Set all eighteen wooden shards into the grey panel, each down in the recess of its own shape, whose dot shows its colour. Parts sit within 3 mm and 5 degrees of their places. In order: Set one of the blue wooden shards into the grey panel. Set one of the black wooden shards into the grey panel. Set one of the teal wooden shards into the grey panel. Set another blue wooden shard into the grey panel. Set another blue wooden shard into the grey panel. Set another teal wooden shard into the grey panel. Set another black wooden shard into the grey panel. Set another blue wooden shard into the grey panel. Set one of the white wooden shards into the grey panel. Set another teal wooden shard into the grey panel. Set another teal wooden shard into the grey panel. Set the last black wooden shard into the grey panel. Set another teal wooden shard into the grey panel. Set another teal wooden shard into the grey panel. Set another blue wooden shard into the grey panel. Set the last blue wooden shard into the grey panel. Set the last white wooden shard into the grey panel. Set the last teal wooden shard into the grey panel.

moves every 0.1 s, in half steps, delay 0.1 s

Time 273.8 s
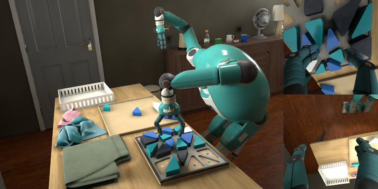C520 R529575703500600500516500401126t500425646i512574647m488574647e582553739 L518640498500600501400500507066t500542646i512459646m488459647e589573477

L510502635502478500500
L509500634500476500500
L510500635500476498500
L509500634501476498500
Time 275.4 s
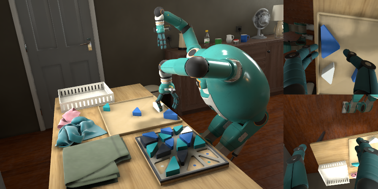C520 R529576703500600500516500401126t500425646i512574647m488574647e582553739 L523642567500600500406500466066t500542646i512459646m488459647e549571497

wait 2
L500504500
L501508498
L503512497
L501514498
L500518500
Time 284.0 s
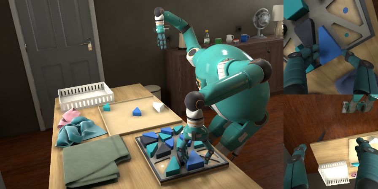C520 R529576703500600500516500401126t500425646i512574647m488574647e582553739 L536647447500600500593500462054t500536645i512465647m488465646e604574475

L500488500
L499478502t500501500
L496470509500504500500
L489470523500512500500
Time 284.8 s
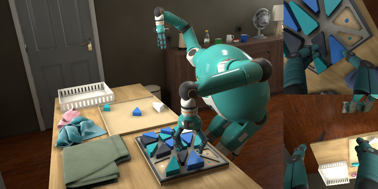C520 R529576703500600500516500401126t500425646i512574647m488574647e582553739 L530640460500600500581500441060t500539645i512462647m488462646e603573476

L451500614502560500500
L452500616502562500500
L450500617500562500500
L450500617500560500500e431496512
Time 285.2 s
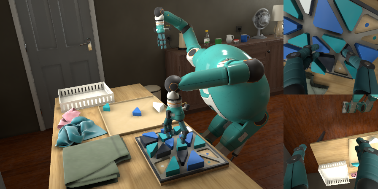C520 R529576703500600500516500401126t500425646i512574647m488574647e582553739 L521640483500600500551500414060t500539645i512462647m488462646e595573476

L450500619502560500500e424492518
L452500616502560500500e421494523
L452502616502562500500e415496531
L452500616500562500500
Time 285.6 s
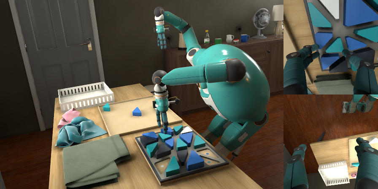C520 R529576703500600500516500401126t500425646i512574647m488574647e582553739 L509640512500600500501500400060t500539645i512462647m488462646e574572482

L450500617500562500500
L449500615502560501500
L451500614502560501500
L452500616500560500500e416500569
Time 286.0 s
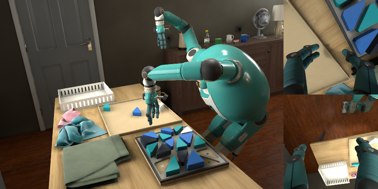C520 R529576703500600500516500401126t500425646i512574647m488574647e582553739 L499640534500600500460500408060t500539645i512462647m488462646e559573489

L452500616500560500500e418500579
L452500616500562502500e423506584
L453502614500560502500e431512588
L454504610500558502500e439514591
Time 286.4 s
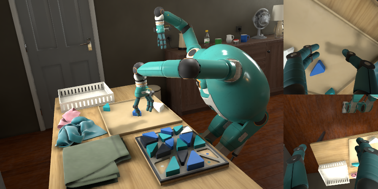C520 R529575703500600500516500401126t500425646i512574647m488574647e582553739 L488640560501600500423500436060t500539645i512462647m488462646e540573506

L459508596500550502500e451514586
L467510578500540502500
L479514550500526500500
L491512523500512500500
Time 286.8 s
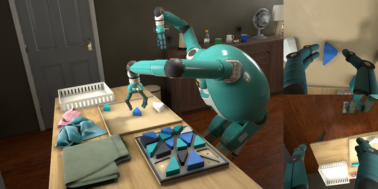C520 R529576703500600500516500401126t500425646i512574647m488574647e582554739 L479642583501600500404500473060t500539645i512462647m488462646e528577528

L497510507
hold
L500502500
hold
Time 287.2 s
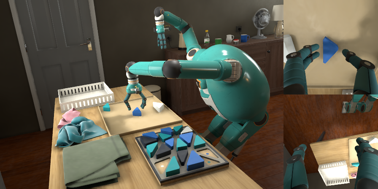C520 R529576703500600500516500401126t500425646i512574647m488574647e582554739 L478644584500600500403500476060t500539645i512462647m488462646e527578528

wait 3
L500504500t500497500i500502500m500502500
L500508502500502500500t500494500i500505500m500504500
L500512502t500498500i500502500m500502500
L499516502
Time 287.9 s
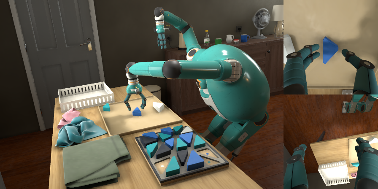C520 R529576703500600500516500401126t500425646i512574647m488574647e582554739 L478645584500600500403500476054t500536646i512465647m488464646e527579528

L499520502t500502500i500499500m500499500
L500522500i500499500
L500518500
L500514500502500500500
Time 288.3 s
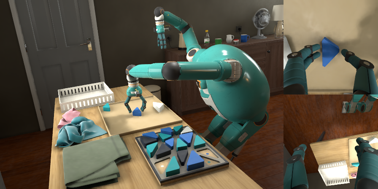C520 R529576703500600500516500401126t500425646i512574647m488574647e582554739 L478649585501600500403500476056t500537645i512464647m488464646e527581529

L500508500
L500504498
hold
L500500500
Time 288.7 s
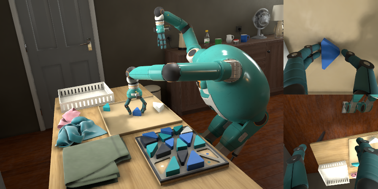C520 R529576703500600500516500401126t500425646i512574647m488574647e582554739 L478651585501600500403501476056t500537645i512464647m488464646e527582528

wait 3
Lt500495500i500505500m500505500
hold
Lt500495500i500505500
Lt500495500i500505500m500505500
Lt500495500i500505500m500505500
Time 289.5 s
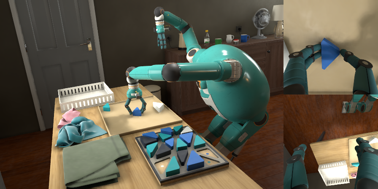C520 R529576703500600500516500401126t500425646i512574647m488574647e582554739 L478651585501600500403501476046t500532646i512469647m488469646e527582528

Lt500499500i500501500m500501500
Lt500497499i500503499m500502500
Lt500493498i500505499m500504499
Lt500490498i500507499m500506499
hold
L500496500i500508499m500507499
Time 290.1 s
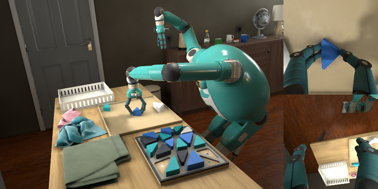C520 R529576703500600500516500401126t500425646i512574647m488574647e582554739 L478651585501600500403501476044t500530645i512470647m488470647e527582529

L500486500t500491498i500508498
L500472500
L500462500
L500460500
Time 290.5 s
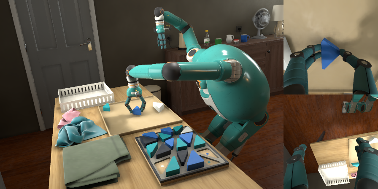C520 R529576703500600500516500401126t500425646i512574647m488574647e582554739 L478647585501600500403501476043t500530645i512470647m488470647e527579528

L500464500
L500478500
L500492500
L500498500
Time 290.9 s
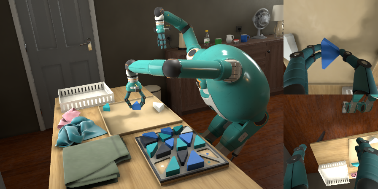C520 R529576703500600500516500401126t500425646i512574647m488574647e582554739 L478640585501600500403501476043t500530645i512470647m488470647e527577528

hold
hold
L503494495500504500500
L509490486500510500500
L524490463500522500500
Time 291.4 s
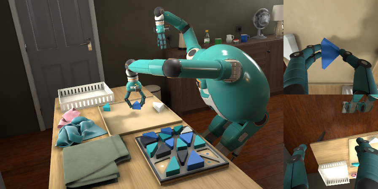C520 R529576703500600500516500401126t500425646i512574647m488574647e582554739 L479639584501600500402501479043t500530645i512470647m488470647e528576527

L539492439500538500500
L551496414500552500500
L562500399500562500500e561492401
L567500394500566500500
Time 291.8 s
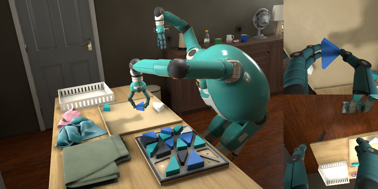C520 R529576703500600500516500401126t500425646i512574647m488574647e582553739 L488638569500600500401500511043t500530645i512470647m488470647e538575508

L567500394500566498500
L569502391498568499500
L567500394498566499500
L567498394500566498500
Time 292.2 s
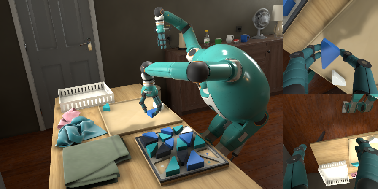C520 R529576703500600500516500401126t500425646i512574647m488574647e582553740 L503638545500600500419500558043t500530645i512470647m488470647e558575489

L567498392500568498500
L567500392500568500500
L567500392500568500500
L567498394500568498500
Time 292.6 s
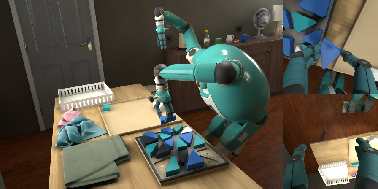C520 R529576703500600500516500401126t500425646i512574647m488574647e582553740 L516638524500600500451500587043t500530645i512470647m488470647e577575480

L569500393498568499500
L567500394498568499500
L567500394500568498500e601492501
L567500394500568498500
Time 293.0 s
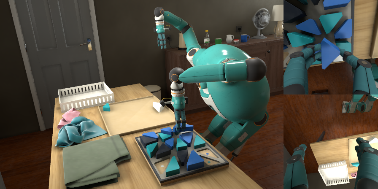C520 R529576703500600500516500401126t500425646i512574647m488574647e582553739 L533638498500600500507500600043t500530645i512470647m488470647e607572476

L565500394500568500500
L561502403500562500500
L550504418498552499500
L534510445498536499500e528504506
